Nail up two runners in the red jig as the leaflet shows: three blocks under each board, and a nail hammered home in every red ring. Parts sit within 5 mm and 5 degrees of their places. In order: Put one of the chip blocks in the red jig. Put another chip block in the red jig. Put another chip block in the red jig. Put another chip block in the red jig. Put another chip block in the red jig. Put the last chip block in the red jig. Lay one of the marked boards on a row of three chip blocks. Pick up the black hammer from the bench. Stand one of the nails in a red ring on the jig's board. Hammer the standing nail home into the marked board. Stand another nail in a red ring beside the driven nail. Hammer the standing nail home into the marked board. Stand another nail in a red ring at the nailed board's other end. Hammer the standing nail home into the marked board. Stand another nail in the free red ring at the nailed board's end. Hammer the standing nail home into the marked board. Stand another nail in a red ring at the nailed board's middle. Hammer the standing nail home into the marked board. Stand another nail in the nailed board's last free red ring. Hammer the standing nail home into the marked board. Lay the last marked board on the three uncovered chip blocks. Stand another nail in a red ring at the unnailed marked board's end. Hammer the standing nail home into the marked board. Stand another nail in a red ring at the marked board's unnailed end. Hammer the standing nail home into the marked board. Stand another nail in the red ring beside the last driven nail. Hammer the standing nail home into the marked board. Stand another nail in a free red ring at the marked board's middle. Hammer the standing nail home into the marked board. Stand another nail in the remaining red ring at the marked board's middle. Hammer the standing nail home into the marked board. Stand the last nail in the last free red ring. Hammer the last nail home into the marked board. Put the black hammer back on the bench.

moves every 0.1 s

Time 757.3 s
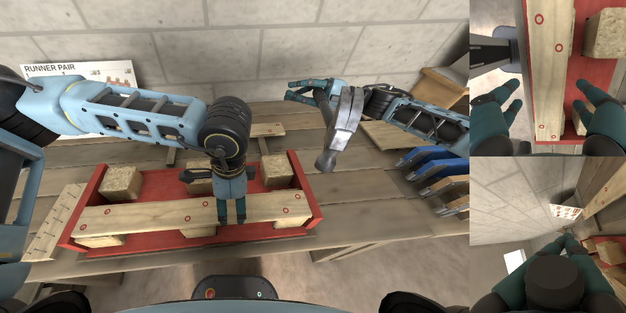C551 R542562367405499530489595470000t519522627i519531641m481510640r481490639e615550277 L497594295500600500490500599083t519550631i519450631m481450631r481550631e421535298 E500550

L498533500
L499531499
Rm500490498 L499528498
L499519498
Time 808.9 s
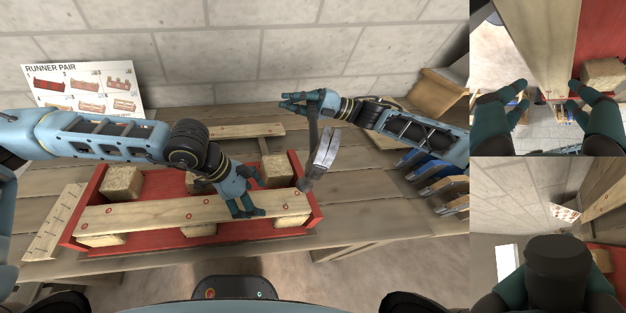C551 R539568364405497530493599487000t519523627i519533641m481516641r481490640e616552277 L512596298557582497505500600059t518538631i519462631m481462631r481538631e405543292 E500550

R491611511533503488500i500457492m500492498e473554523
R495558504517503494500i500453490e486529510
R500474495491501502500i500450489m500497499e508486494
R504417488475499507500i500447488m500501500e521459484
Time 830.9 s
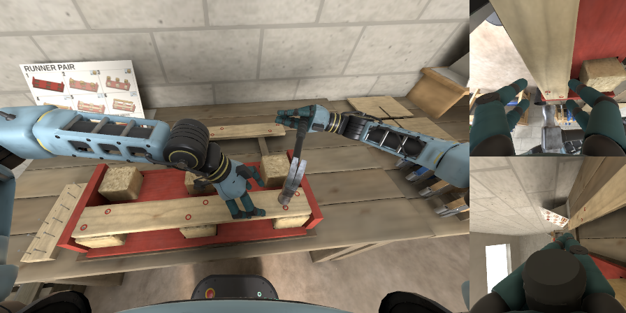C551 R540585369405501531498600491000t519522627i519532641m481519641r481490640e611558282 L512596297557582497505500600059t518538631i519462631m481462631r481538631e405542291 E500550

R498498498495500501500m500490498
R498479497493500504500m500490498
R497431493489500511500m500488498e510476491 Le499501500
R494429492495500513500m500486497e509480492
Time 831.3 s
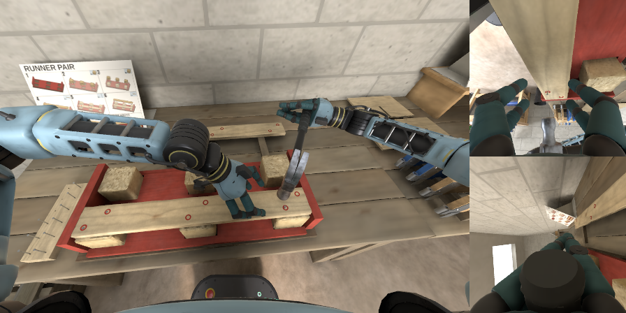C551 R539573368405495531491599488000t519522627i519532641m481517640r481490640e612556280 L512596297557582497505500600059t518538631i519462631m481462631r481538631e404542291 E500550

R489512498517501502500m500484497e490517511
R488594505533502491500e469552526
R491599507529503490500m500492498e469552525
R498527502506501498500m500496499e492514505
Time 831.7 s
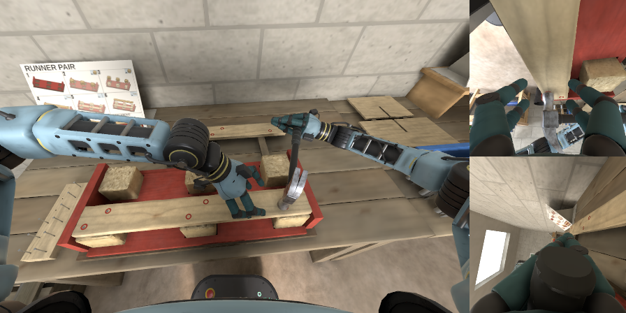C551 R536593369405490530495598517000t519523627i519532641m481503638r481489640e606565284 L512596297557582497505500600059t518538631i519462631m481462631r481538631e405542291 E500550

R505422492474498508500m500501500e523461483
R507396488468497510500m500504501e528450478
R501484496496500501500m500505501e502493500
R493578505522502491500i500457490m500498500e473539520
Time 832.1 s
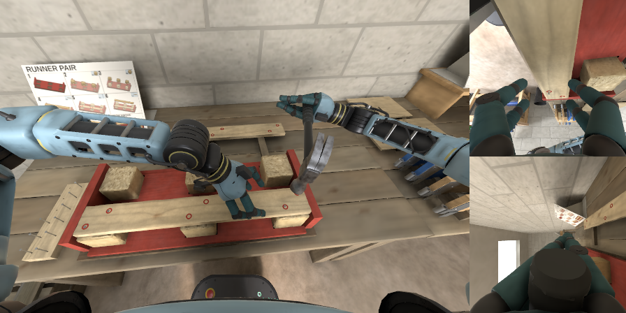C551 R538571368405489530488599497000t519522627i519531641m481510639r481489640e612556281 L512596298557582497505500600059t518538631i519462631m481462631r481538631e405542293 E500550

R492596508526503490500i500455490e470547523
R497527503506501497500i500451488e492513506
R505421493475499508500i500448487e524460483
R507395489469498510500i500445485e528449480
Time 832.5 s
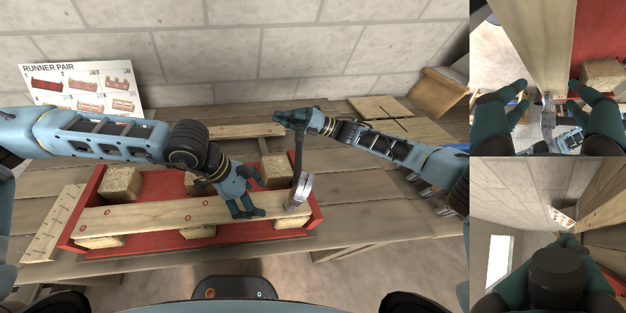C551 R538579368405489530490599502000t519523627i519533641m481517641r481490640e608562283 L512596297557582497505500600059t518538631i519462631m481462631r481538631e404542291 E500550

R500484496497501500500i500443484e503493499
R492579504522503491500i500451488m500494499e474540519
R493596508526503489500i500448486m500494499
R498526503506501497500i500446485m500498499
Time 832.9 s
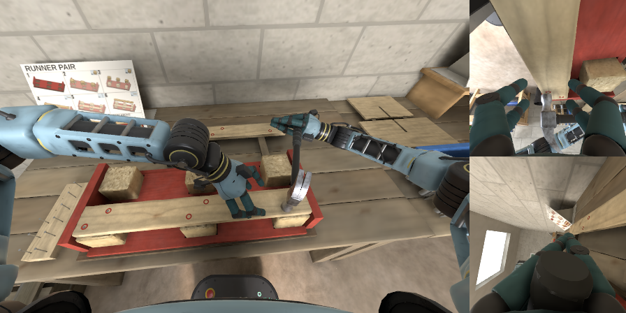C551 R537592370405490530494599516000t519523627i519533641m481512640r481490640e606565286 L512596298557582497505500600059t518538631i519462631m481462631r481538631e405542292 E500550

R505421493475498508500i500443483
R507395488468498511500i500442483e529450478
R500484496497501501500i500441482m500498500e502493501
R493578505522503491500i500450487m500493499e473538521
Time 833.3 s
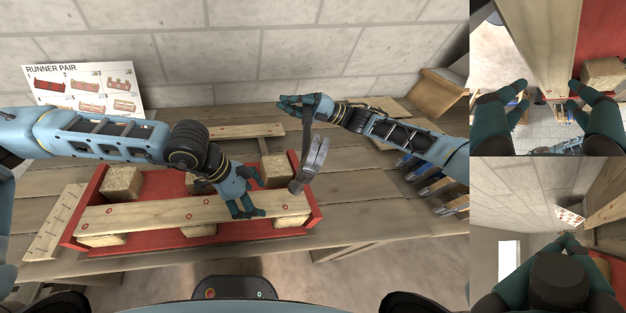C551 R538577369405489531489599501000t519523627i519532641m481512640r481490640e612556282 L512596298557582497505500600059t518538631i519462631m481462631r481538631e405542293 E500550

R492596509526502489500i500448486m500496500
R497526503506501497500i500445484m500499500
R504421493475498508500i500443483
R506395487468498510500i500442482e530449478
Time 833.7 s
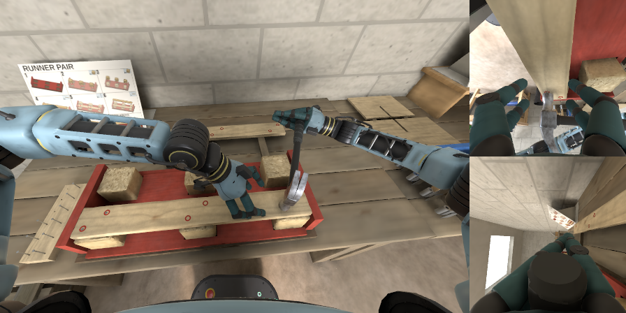C551 R538579369405490530490599502000t519522627i519532641m481516641r481490640e608562283 L512596297557582497505500600059t518538631i519462631m481462631r481538631e404542291 E500550

R500483495497501500500e503492500
R493578504522503491500i500453489e474538519
R493596509526503490500i500452488m500495499e469548523
R498527504506501498500i500449486m500498500e491513507
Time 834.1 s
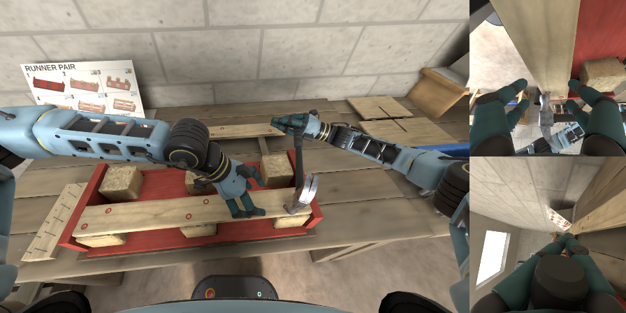C551 R537594370405490530494598517000t519523627i519533641m481510640r481490640e605565285 L512596298557582497505500600059t518538631i519462631m481462631r481538631e405542291 E500550

R505421494475498508500i500446486e523459484
R506395488469498510500i500443483e529449480
R500483495497501500500i500442482m500499500e504494498
R493578504522503491500i500454490e473541520
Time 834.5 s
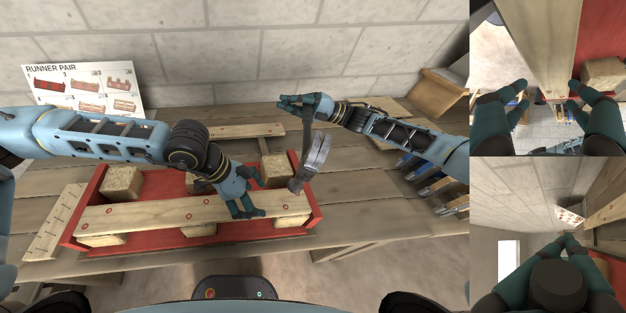C551 R539572369405489530488599497000t519522627i519532641m481514640r481490640e612556282 L512596297557582497505500600059t518538631i519462631m481462631r481538631e405542293 E500550

R492596509526503490500i500451488m500495499
R497527504506501497500i500449487m500498499
R504422493475499508500i500446486m500501500e524461485
R506395487468498510500i500443484m500501500e530449480
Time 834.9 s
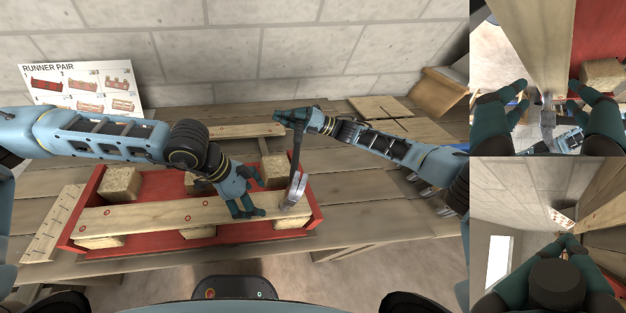C551 R538579369405490530490599502000t519522627i519532641m481516640r481490640e607562283 L512596297557582497505500600059t518538631i519462631m481462631r481538631e404541291 E500550

R500484495497501501500i500442483e503494499
R493578504522502491500i500442482m500491499e472540520
R493597509526503490500e468548522
R498528504506501497500i500441481m500498500e491514506
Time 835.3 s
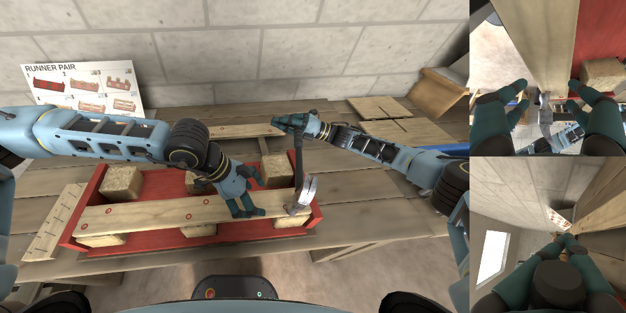C551 R537594370405490529494598517000t519522627i519532641m481510640r481490640e605566286 L512596298557582497505500600059t518538631i519462631m481462631r481538631e405542291 E500550

R505422494475499508500e524459484
R506395489469498510500 Le498504500
R499484496496501501500
R491579504521504491500
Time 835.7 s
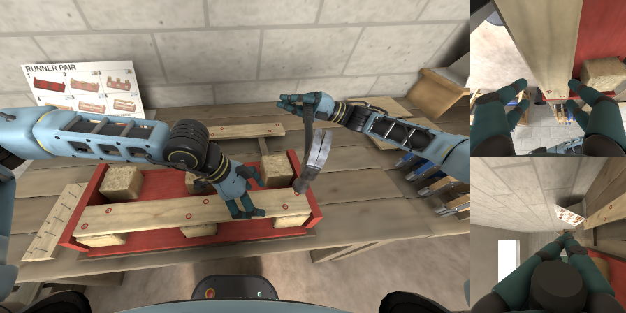C551 R538576370405490530490599501000t519522628i519531641m481512640r481490640e611555283 L512596298557582497505500600059t518538631i519462631m481462631r481538631e405542293 E500550

R492597509526504490500m500495499e468549523
R498546503508502494500m500496499
R504485493481500497500m500500499
R507459486469499498500m500501500
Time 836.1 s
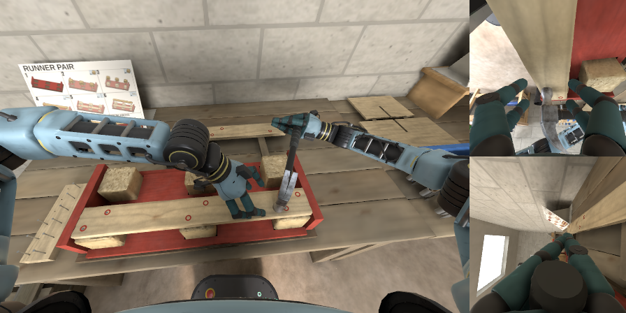C551 R537593370405493531496599509000t519522628i519531641m481509639r481489640e606564284 L512596297557582497505500600059t518538631i519462631m481462631r481538631e405542291 E500550

R506466488475500499500
R503483494486500499500m500500501
Rm500492499
hold
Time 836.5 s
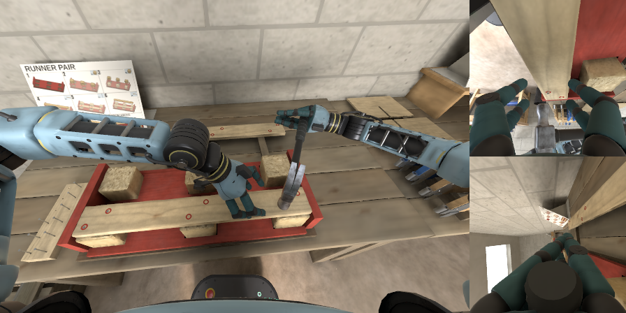C551 R539585368405501531498600491000t519522628i519531641m481520641r481490640e611557282 L512596297557582497505500600059t518538631i519462631m481462631r481538631e405542292 E500550

hold
R501453496489498506500m500487498
R503427495486498509500m500486498e508473492 Le499501500
R498488501506499502500m500485497e496501504
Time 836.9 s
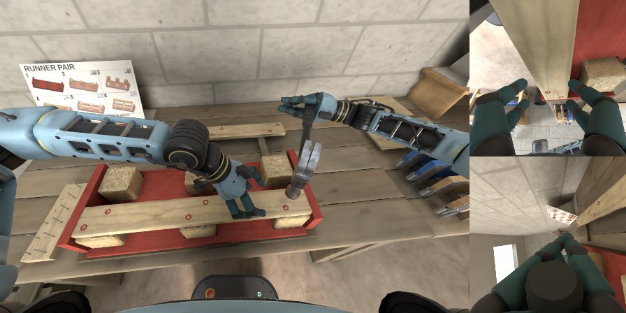C551 R540570368405497530492599485000t519522628i519531641m481516641r481490640e613553280 L512596297557582497505500600059t518538631i519462631m481462631r481538631e404542291 E500550

R492582507529502491500m500487498e474543522
R491608508532503488500m500489497e470555524
R495562504517502493500e483532511
R500477496491501502500m500493498e509487494
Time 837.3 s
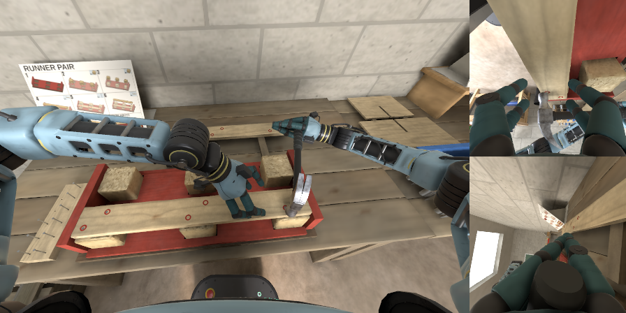C551 R538597370405497530501599513000t519522628i519531641m481503638r481489640e605565285 L512596297557582497505500600059t518538631i519462631m481462631r481538631e404542291 E500550

R504418490474499508500m500502501e523458484
R506397488468499511500m500504501e523450481 Le500500500
R504419491473498509500m500503501
R497513500501501499500m500499500
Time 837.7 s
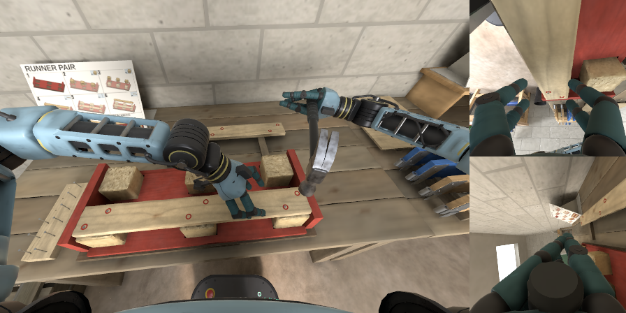C551 R540568367405496530491598485000t519522628i519531641m481515641r481489640e613551280 L512596298557582497505500600059t518538631i519462631m481462631r481538631e405542292 E500550

R492600509529503489500m500498500e473550524
R491613509533503488500e469556524
R494561504518503493500m500498499
R500475495492501501500m500496499
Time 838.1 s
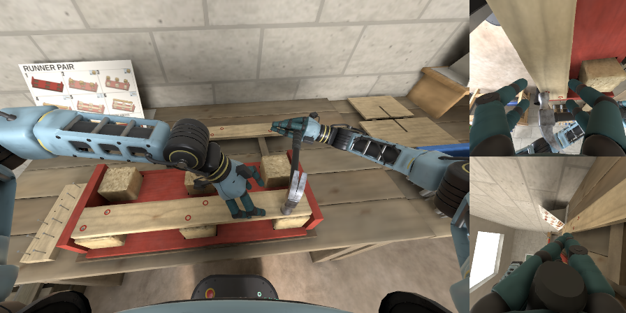C551 R538597369405496531500599513000t519522628i519531641m481513640r481489640e605565285 L512596297557582497505500600059t518538631i519462631m481462631r481538631e405542291 E500550

R504417488474498507500m500496499
R507397487468497510500m500498500e524450482
R505420490474498509500m500498500e514463486
R498511501501500499500m500494499e495505506
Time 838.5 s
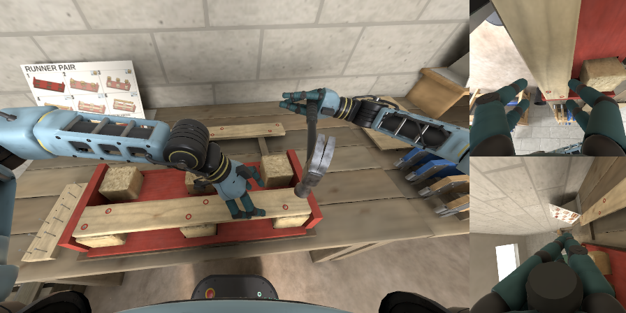C551 R540568367405496530492598485000t519522628i519531641m481518641r481490640e613552280 L512596298557582497505500600059t518538631i519462631m481462631r481538631e405542292 E500550

R491599509529503489500m500493499e473549525
R491613509533503488500m500493499e469556525
R494561504518503493500e483531512
R500475495492501502500m500494499e509487494
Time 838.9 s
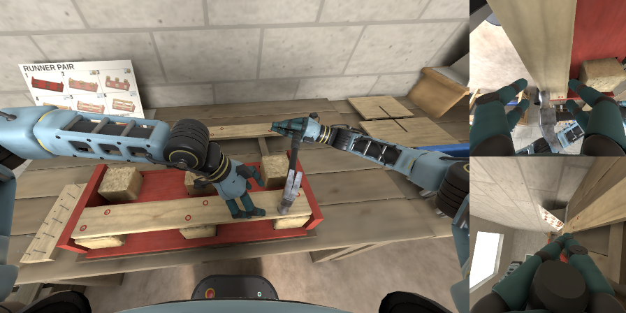C551 R538597369405497531501599513000t519522628i519531641m481511640r481489640e606565284 L512596297557582497505500600059t518538631i519462631m481462631r481538631e405542291 E500550

R505417489474498508500m500499500e522457486
R507396487469497511500m500501500e523451482
R505419490474497509500e514464487
R498512500501500499500e495505506
